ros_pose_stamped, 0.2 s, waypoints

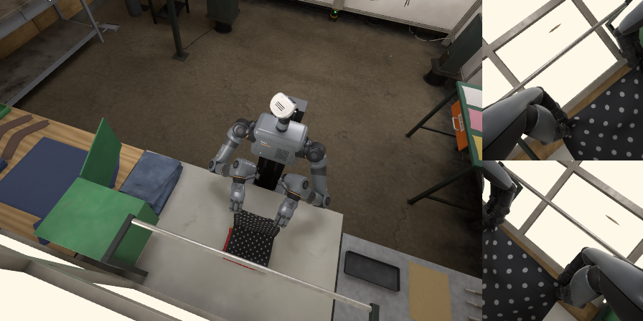R 543 -66 1151, 52 11 -85, 83 17 53, 0, tips 14 39 123, 24 49 124, 6 51 126, -13 47 121. L 534 134 1157, 52 -6 -85, -85 9 -52, 0, tips 16 -40 124, 24 -52 125, 6 -50 126, -13 -47 121. Base. Camera 927 35 2290, -50 -14 -86, -35 94 5
right_pose: {position: {x: 0.5434, y: -0.0660, z: 1.1508}, orientation: {x: 0.607, y: 0.746, z: 0.214, w: 0.172}}
right_gripper: {position: 0.0000}
right_thumb: {thumb_x: 0.0140, thumb_y: 0.0390, thumb_z: 0.1230}
right_index: {index_x: 0.0236, index_y: 0.0490, index_z: 0.1244}
right_middle: {middle_x: 0.0056, middle_y: 0.0512, middle_z: 0.1264}
right_ring: {ring_x: -0.0126, ring_y: 0.0472, ring_z: 0.1212}
left_pose: {position: {x: 0.5336, y: 0.1340, z: 1.1571}, orientation: {x: -0.644, y: 0.716, z: -0.202, w: 0.178}}
left_gripper: {position: 0.0000}
left_thumb: {thumb_x: 0.0161, thumb_y: -0.0400, thumb_z: 0.1239}
left_index: {index_x: 0.0239, index_y: -0.0524, index_z: 0.1252}
left_middle: {middle_x: 0.0056, middle_y: -0.0501, middle_z: 0.1259}
left_ring: {ring_x: -0.0126, ring_y: -0.0473, ring_z: 0.1209}
base: {forward: 0.0000, left: 0.0000, turn_left: 0.000}

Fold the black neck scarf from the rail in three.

right_pose: {position: {x: 0.5656, y: -0.0683, z: 1.1408}, orientation: {x: 0.608, y: 0.746, z: 0.212, w: 0.170}}
right_thumb: {thumb_x: 0.0233, thumb_y: 0.0781, thumb_z: 0.1007}
right_index: {index_x: 0.0217, index_y: 0.0246, index_z: 0.1106}
right_middle: {middle_x: 0.0056, middle_y: 0.0354, middle_z: 0.1177}
right_ring: {ring_x: -0.0122, ring_y: 0.0481, ring_z: 0.1213}
left_pose: {position: {x: 0.5558, y: 0.1317, z: 1.1471}, orientation: {x: -0.641, y: 0.711, z: -0.216, w: 0.190}}
left_thumb: {thumb_x: 0.0235, thumb_y: -0.0812, thumb_z: 0.0999}
left_index: {index_x: 0.0218, index_y: -0.0279, index_z: 0.1120}
left_middle: {middle_x: 0.0056, middle_y: -0.0348, middle_z: 0.1168}
left_ring: {ring_x: -0.0131, ring_y: -0.0479, ring_z: 0.1208}
base: {forward: -0.0001, left: 0.0000, turn_left: -0.001}
